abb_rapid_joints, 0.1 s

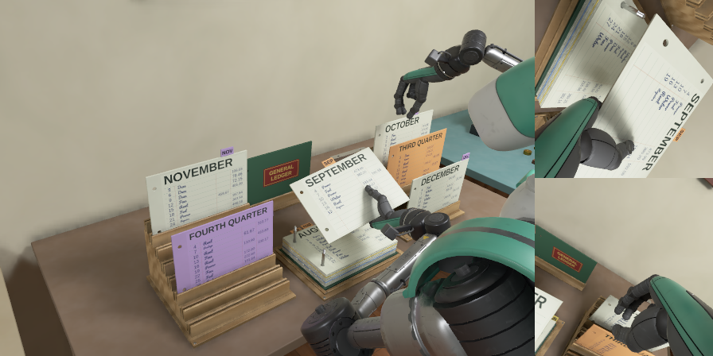R joints 114 90 -82 118 78 -78 43, 468 -386 335, 11 7 -99, 97 -24 9, 12, tips 14 33 125, 23 61 126, 6 60 126, -10 41 65, -22 39 59. L joints 50 0 -86 102 -28 -78 -114, 442 -205 184, 83 -41 37, -40 3 92, 0, tips 17 -41 123, 20 -55 126, 4 -52 125, -12 -50 120, -27 -49 109. Torso joints 259. Base. Camera -27 659 738, 60 -64 -48, -72 -69 2
T_ROB_R: MoveAbsJ [113.9,90.1,-81.8,117.5,77.6,-77.7,42.7], vmax, fine, tool0;
T_ROB_R: g_MoveTo 12.3;
T_ROB_R: Set_thumb [14.5,33.0,124.5];
T_ROB_R: Set_index [23.2,60.5,125.8];
T_ROB_R: Set_middle [6.1,60.2,125.5];
T_ROB_R: Set_ring [-9.8,40.5,65.4];
T_ROB_R: Set_little [-21.6,38.7,59.4];
T_ROB_L: MoveAbsJ [49.6,0.0,-85.9,102.0,-27.7,-78.2,-114.0], vmax, fine, tool0;
T_ROB_L: g_MoveTo 0.0;
T_ROB_L: Set_thumb [16.5,-41.2,123.1];
T_ROB_L: Set_index [20.5,-55.1,125.8];
T_ROB_L: Set_middle [3.8,-51.8,124.8];
T_ROB_L: Set_ring [-11.6,-49.6,119.9];
T_ROB_L: Set_little [-27.5,-49.1,109.1];
Set_torso [258.6];
Set_base [0.0,0.0,0.0];

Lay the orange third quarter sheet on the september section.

T_ROB_R: MoveAbsJ [113.6,102.1,-86.6,121.5,72.3,-65.4,35.3], vmax, fine, tool0;
T_ROB_R: g_MoveTo 11.9;
T_ROB_R: Set_thumb [14.6,32.9,124.5];
T_ROB_R: Set_ring [-9.9,40.4,65.6];
T_ROB_R: Set_little [-21.2,38.8,58.9];
T_ROB_L: MoveAbsJ [50.4,-2.6,-83.3,100.7,-17.2,-81.6,-117.6], vmax, fine, tool0;
T_ROB_L: g_MoveTo 0.5;
T_ROB_L: Set_thumb [14.5,-66.2,111.1];
T_ROB_L: Set_index [19.5,-34.1,115.9];
T_ROB_L: Set_middle [4.2,-44.3,120.7];
T_ROB_L: Set_ring [-11.4,-48.2,119.3];
Set_torso [257.3];
Set_base [-0.1,-0.2,0.0];
